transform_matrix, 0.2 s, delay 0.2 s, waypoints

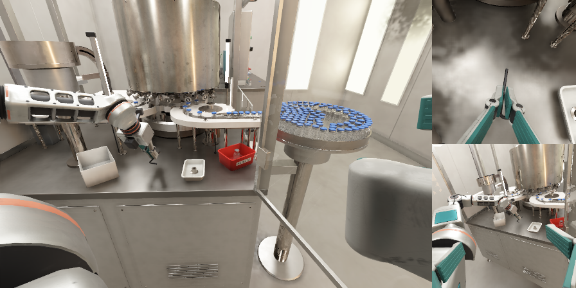R 360 54 405, 11 96 -24, 99 -12 -3, 144. L 536 713 57, 44 25 -86, 48 -88 0, 5. Camera 223 62 448, 65 61 -45, 68 -73 0
right matrix: 0.056 0.992 0.109 0.360 0.234 -0.119 0.965 0.054 0.971 -0.029 -0.239 0.405; gripper: 0.144
left matrix: 0.756 0.483 0.442 0.536 0.416 -0.876 0.245 0.713 0.505 -0.001 -0.863 0.057; gripper: 0.005

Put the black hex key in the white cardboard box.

right matrix: 0.058 0.992 0.109 0.361 0.234 -0.120 0.965 0.054 0.970 -0.031 -0.239 0.404
left matrix: 0.757 0.483 0.440 0.532 0.418 -0.875 0.242 0.710 0.502 0.001 -0.865 0.071; gripper: 0.004
